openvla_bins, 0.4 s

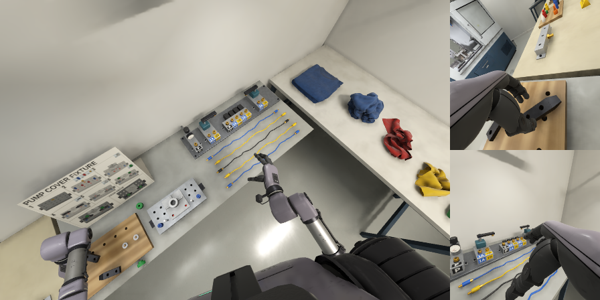R 133 80 693, -48 -15 87, 32 -95 2, 96, tips 15 -12 123, 26 105 124, 5 106 125, -16 106 122, -40 102 103. L -661 520 706, 1 36 93, 21 -91 35, 42, tips 15 -18 124, 23 -75 125, 5 -76 125, -11 -40 66, -27 -38 60. Base. Camera 1765, 0 -36 -93

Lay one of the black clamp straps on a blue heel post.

128 128 128 128 128 128 255 128 128 128 128 128 128 128 128 128 128 128 128 128 128 128 128 128 130 129 127 127 111 128 128 128 128 128 128 128 128 128 128 128 128 128 128 128 128 128 128
